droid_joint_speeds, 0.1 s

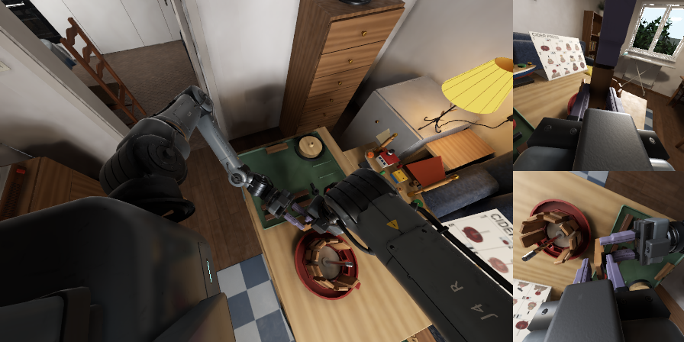R joints 114 -6 -111 99 -63 20 -16, 378 90 285, -1 0 -100, -52 85 1, 30. L joints 32 67 -95 120 32 18 43, 369 107 218, 52 -85 0, -85 -52 0, 33. Torso joints 771. Base. Camera 180 59 824, 14 42 -90, 95 -32 0

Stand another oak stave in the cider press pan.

[0.00, 0.00, 0.00, 0.00, 0.00, 0.00, 0.00, 1.00, 0.00, 0.00, 0.00, 0.00, 0.00, 0.00, 0.00, 1.00, 0.000, 0.000, 0.000, 0.00]
